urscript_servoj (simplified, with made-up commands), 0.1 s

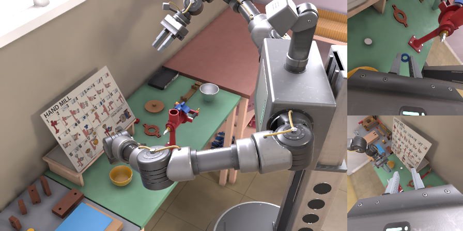R joints 111 66 -78 131 -66 1 -55, 511 -272 1112, 60 45 -66, 60 -80 0, 32. L joints 80 12 -106 65 -41 39 -111, 549 -21 784, -30 -68 -67, -93 6 35, 21. Torso joints 659. Base. Camera 318 1047 1908, 8 -75 -65, -99 -10 0
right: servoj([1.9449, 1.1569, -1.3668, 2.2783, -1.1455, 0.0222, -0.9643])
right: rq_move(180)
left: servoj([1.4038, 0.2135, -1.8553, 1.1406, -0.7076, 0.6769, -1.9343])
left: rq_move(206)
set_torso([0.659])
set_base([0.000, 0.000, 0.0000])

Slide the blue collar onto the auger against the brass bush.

left: servoj([1.3409, 0.2573, -1.7929, 1.1428, -0.6630, 0.7597, -1.9282])
left: rq_move(233)
set_base([0.000, 0.000, 0.0002])
